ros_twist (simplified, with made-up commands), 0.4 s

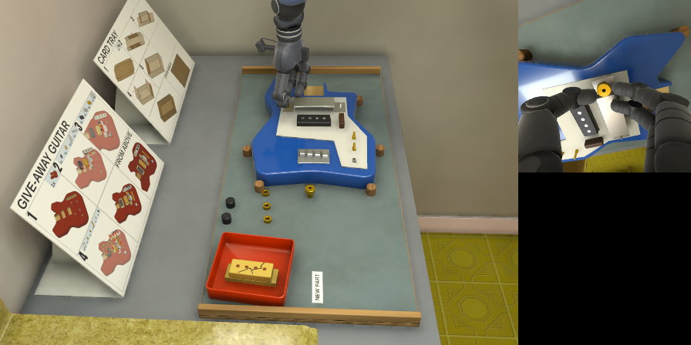R 874 -377 83, -1 0 -100, -7 -100 0, 21, tips 0 -23 159, 15 21 160, -15 21 160. Base. Camera 490 762 911, 29 -68 -67, -93 -35 -5

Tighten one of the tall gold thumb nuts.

twist: {linear: {x: 0.001, y: -0.005, z: 0.001}, angular: {x: 0.00, y: 0.00, z: 0.60}}
gripper: {position: 0.013}
thumb: {thumb_x: 0.000, thumb_y: 0.006, thumb_z: 0.000}
index: {index_x: 0.000, index_y: -0.015, index_z: 0.000}
middle: {middle_x: 0.000, middle_y: -0.019, middle_z: 0.002}
cmd_vel: {linear: {x: 0.000, y: 0.000}, angular: {z: 0.000}}
